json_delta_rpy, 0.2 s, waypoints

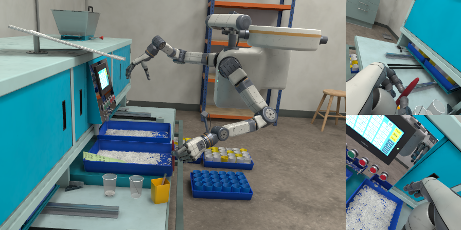R 525 -82 363, 0 0 -100, 100 0 0, 96, tips 15 -12 123, 21 106 124, 4 106 125, -13 107 122, -28 104 102. L 311 487 162, 88 -12 -46, -17 -98 -5, 1, tips 17 -34 107, 19 -56 108, 7 -44 67, -10 -41 60, -22 -40 54. Camera 302 1685 665, 1 -96 -28, -100 -3 5

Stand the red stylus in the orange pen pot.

{"right": {"position": {"x": 0.1, "y": 0.0, "z": 0.1}}, "left": {"position": {"x": 24.4, "y": 9.3, "z": -48.4}, "rotation": {"roll": 0.0, "pitch": -0.8, "yaw": 0.0}, "thumb": {"thumb_x": 0.1, "thumb_y": -2.3, "thumb_z": -1.0}, "index": {"index_x": 0.4, "index_y": 2.9, "index_z": -1.3}, "middle": {"middle_x": 0.0, "middle_y": 0.0, "middle_z": -0.8}, "ring": {"ring_x": -0.1, "ring_y": 0.0, "ring_z": 0.0}, "little": {"little_x": 1.0, "little_y": 0.0, "little_z": -0.7}}}
